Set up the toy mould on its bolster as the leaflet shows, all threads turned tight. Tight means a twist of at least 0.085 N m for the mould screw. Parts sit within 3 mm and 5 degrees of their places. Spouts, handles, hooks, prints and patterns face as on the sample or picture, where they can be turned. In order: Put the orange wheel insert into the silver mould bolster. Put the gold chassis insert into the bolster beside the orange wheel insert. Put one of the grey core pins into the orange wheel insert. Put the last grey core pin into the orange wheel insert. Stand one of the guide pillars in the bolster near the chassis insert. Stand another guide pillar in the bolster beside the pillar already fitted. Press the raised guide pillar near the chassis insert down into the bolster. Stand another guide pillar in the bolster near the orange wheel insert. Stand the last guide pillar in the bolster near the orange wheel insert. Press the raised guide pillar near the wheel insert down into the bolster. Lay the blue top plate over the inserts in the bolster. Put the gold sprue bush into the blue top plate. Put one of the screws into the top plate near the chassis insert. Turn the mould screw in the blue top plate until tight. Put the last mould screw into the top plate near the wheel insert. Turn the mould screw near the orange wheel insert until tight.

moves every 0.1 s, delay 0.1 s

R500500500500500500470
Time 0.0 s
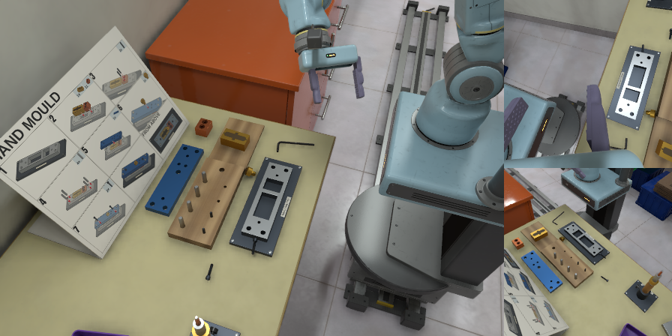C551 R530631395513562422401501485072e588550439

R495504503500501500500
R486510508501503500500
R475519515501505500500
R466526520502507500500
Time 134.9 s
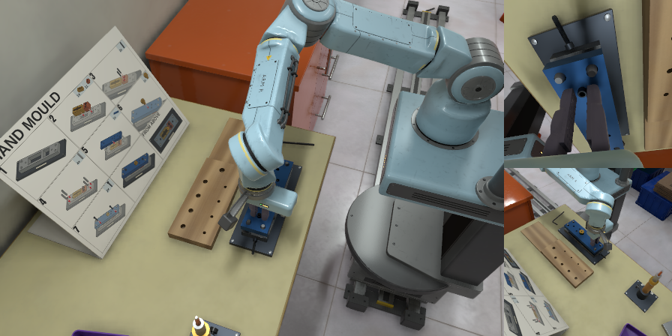C551 R500682364500600500402500521013e525616440

R500500497500455500500
R500500497500452500500e494524502
R501500497500445500500
R501501497500443500500e495529502
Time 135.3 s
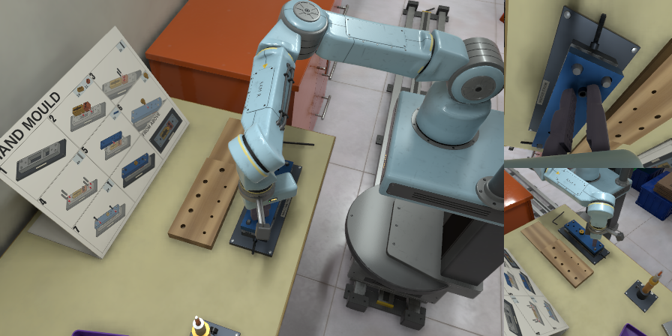C551 R500682363500600500414500449013e523625441

R502500497500442500500
R502501498500441500500e496530499
R503500499500441500500
R503501499500441500500e498528498
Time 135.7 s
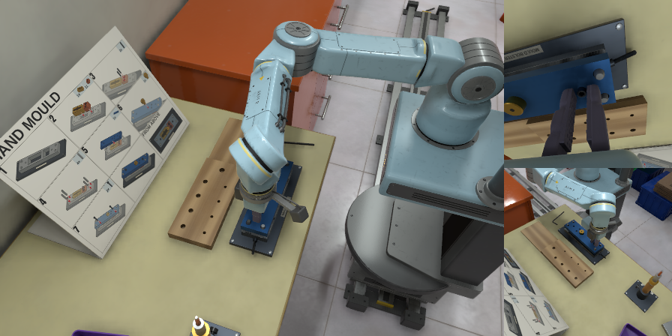C551 R501682362501600500484500401013e521637440

R504500500500441500500e498530497
R504500500500441500500e500530498
R503500501499441500500e500526496
R503501502499441500500e501526497
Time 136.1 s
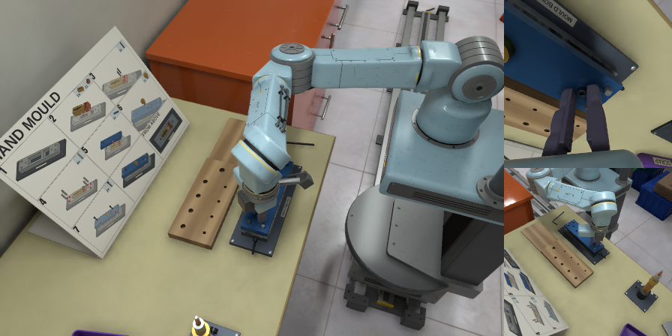C551 R502682362501600500566499425013e521649439

R502501503500441501500e502527497
R501499503500442501500
R501501503500441500500e503524494
R500500503500441500500
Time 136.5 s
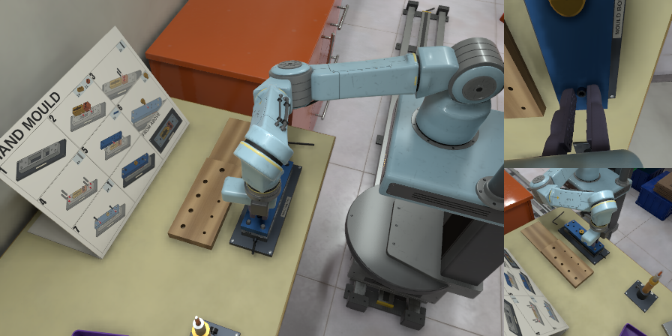C551 R503682364501600500600499504013e522660437

R500500503500444500500
R499500502500462500500
R499500501499484500500
R500500500500497500500
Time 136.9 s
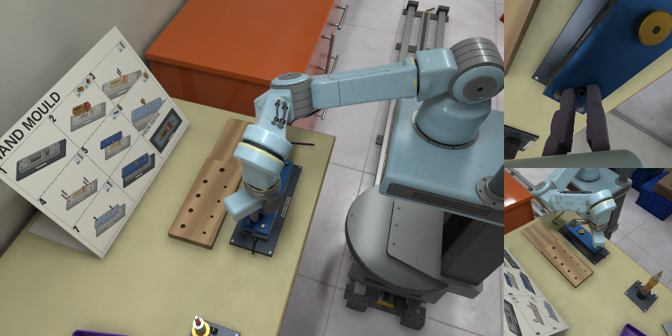C551 R503682364501600500582499557013e522664436

hold
R500500500500501500487
R499501500
R498501499500501500500
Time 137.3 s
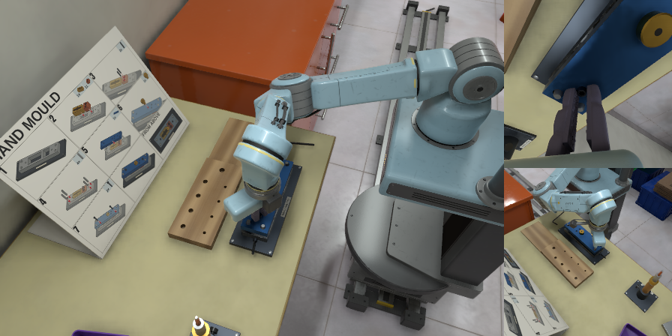C551 R502682364501600500583500556009e522664435

R500501499500517500500
R500501499500537500500
R500501498500549500500
R500501498501552499500e497478506
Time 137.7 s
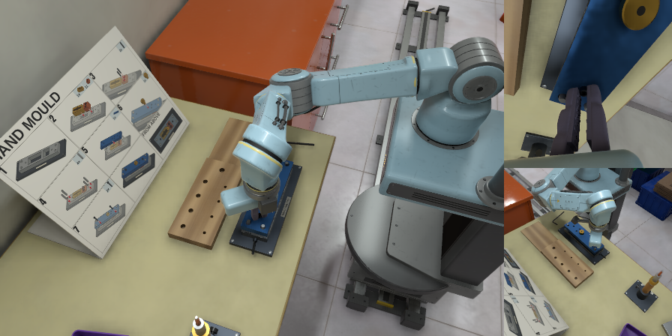C551 R502682364500600499599500515007e522659437

R500501498501553499500
R500501499501553500500e498477505
R499501499501553500500
R499501499501553499500e499476503
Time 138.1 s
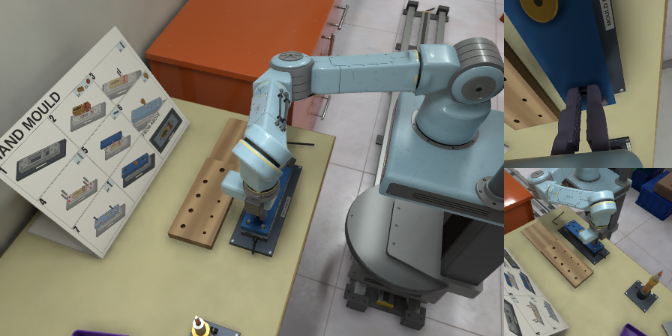C551 R502682363500600500580500440007e521649440

R499501499500552499500
R499501499500552499500e500477503
R499501500501552500500e501478502
R499501500501552499500
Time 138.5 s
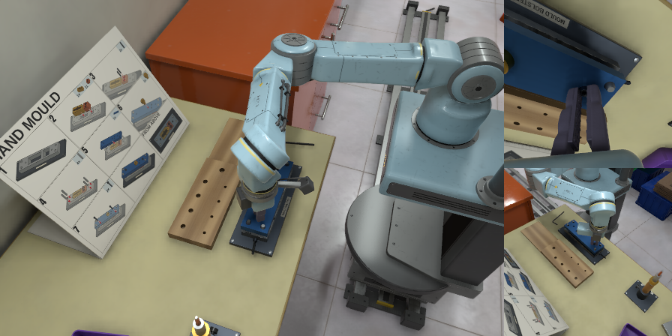C551 R501682363500600500515500401007e521639441

R499501500501553499500e503474501
R499501500500552499500
R499501501500552499500e503476499
R499501501501553499500
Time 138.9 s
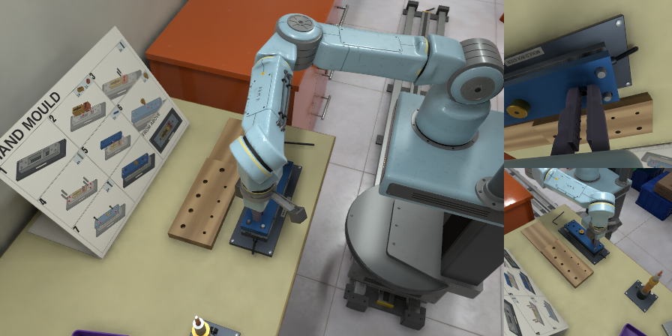C551 R500682363500600500440500420007e522628441

R500501501501553499500e505475497
R500501501500553500500
R500501501500550500500e506477497
R501501501500546500500e505481496
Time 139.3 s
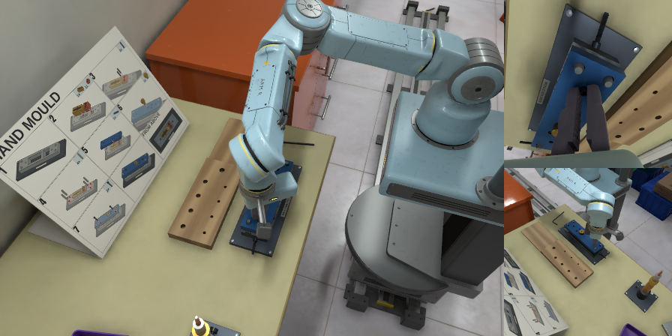C551 R500682364500600500401500485007e525617440

R501501501500545500500e504486497
R501502501501549500500e505484495
R502502501501551499500
R502502501500553500500e509476491
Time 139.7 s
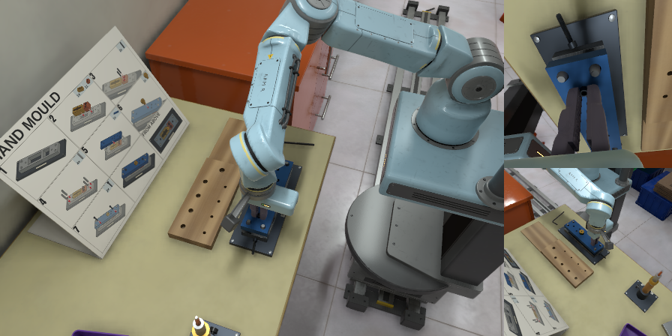C551 R500682365501600500416500555007e527609437

R502502501500552500500
R502502501501552500500e509479488
R502502500501544500500
R501502500501524500500
